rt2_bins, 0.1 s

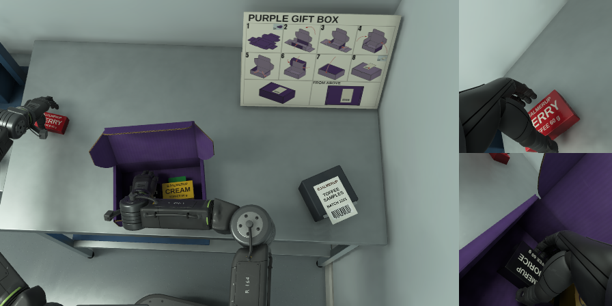R 460 144 869, 2 -4 -100, 96 28 1, 59, tips 13 3 104, 18 75 105, 3 75 105, -10 76 102, -23 77 91. L 612 482 879, 1 1 -100, -100 1 -1, 72, tips 13 3 105, 17 -82 106, 4 -82 105, -10 -82 103, -23 -81 89. Base. Camera 166 -161 2160, 34 7 -94, 22 -98 1

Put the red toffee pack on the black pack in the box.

0 128 128 128 128 128 128 67 128 128 128 128 128 128 128 128 128 128 128 128 128 128 128 128 128 127 128 128 128 25 128 128 128 128 128 128 128 128 128 128 128 128 128 128 128 128 128 128
